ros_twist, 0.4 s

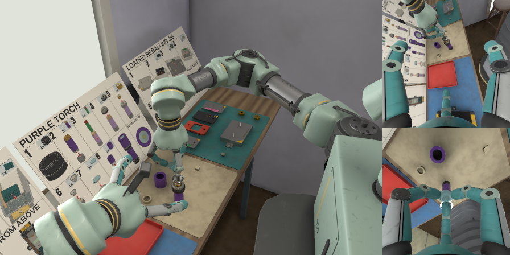R 479 -233 125, 0 -1 -100, -99 -17 0, 22, tips 0 -20 132, 16 9 132, -16 9 132. L 450 22 282, -3 -80 -60, -100 0 5, 142, tips 0 82 147, 71 -41 147, -71 -41 147. Camera 233 420 794, 22 -76 -61, -96 -27 -1

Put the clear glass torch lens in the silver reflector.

right_twist: {linear: {x: -0.027, y: 0.034, z: -0.015}, angular: {x: 0.01, y: 0.00, z: 0.27}}
right_gripper: {position: 0.007}
right_thumb: {thumb_x: 0.000, thumb_y: 0.000, thumb_z: 0.000}
right_index: {index_x: 0.000, index_y: 0.000, index_z: 0.000}
right_middle: {middle_x: -0.003, middle_y: 0.001, middle_z: 0.000}
left_twist: {linear: {x: 0.000, y: 0.001, z: 0.000}, angular: {x: 0.00, y: 0.00, z: 0.00}}
left_gripper: {position: 0.142}
left_thumb: {thumb_x: 0.000, thumb_y: 0.000, thumb_z: 0.000}
left_index: {index_x: 0.000, index_y: 0.000, index_z: 0.000}
left_middle: {middle_x: 0.000, middle_y: 0.000, middle_z: 0.000}
